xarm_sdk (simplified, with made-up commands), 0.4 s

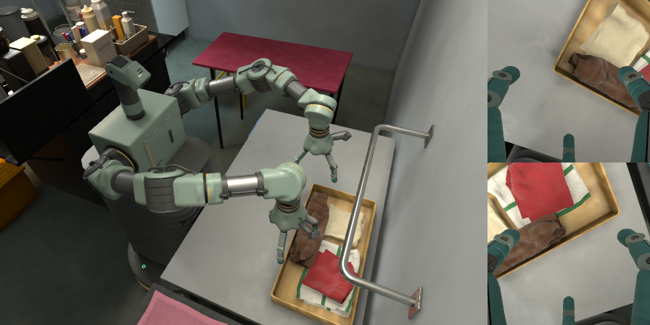R 634 -154 964, 9 0 -100, -86 -50 -8, 135, tips 0 -76 147, 65 38 147, -65 38 147. L 634 136 964, 9 0 -100, 86 -50 8, 135, tips 0 76 147, 66 -38 147, -65 -38 147. Base. Camera 735 -611 1769, -31 61 -73, 91 41 -4
right.set_servo_cartesian([634.1, -153.6, 964.5, -175.5, -2.6, -59.8])
right.set_gripper_position(807)
right.move_thumb(0.0, -75.5, 146.6)
right.move_index(65.4, 37.7, 147.0)
right.move_middle(-65.4, 37.6, 146.8)
left.set_servo_cartesian([634.4, 136.3, 964.2, 175.5, -2.6, 60.3])
left.set_gripper_position(810)
left.move_thumb(0.0, 75.8, 147.2)
left.move_index(65.6, -37.9, 147.0)
left.move_middle(-65.5, -37.7, 146.9)
base.move(0.0, 0.0, 0.0)

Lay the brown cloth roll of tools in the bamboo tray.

right.set_servo_cartesian([624.9, -154.2, 975.8, -175.6, -2.5, -59.9])
right.set_gripper_position(850)
right.move_thumb(0.0, -82.2, 146.7)
right.move_index(70.6, 40.9, 146.8)
right.move_middle(-70.6, 40.7, 146.6)
left.set_servo_cartesian([625.7, 136.6, 975.9, 175.6, -2.6, 60.2])
left.set_gripper_position(850)
left.move_thumb(0.0, 82.3, 147.2)
left.move_index(71.1, -41.1, 147.0)
left.move_middle(-71.0, -41.0, 146.9)
base.move(0.0, 0.1, 0.0)
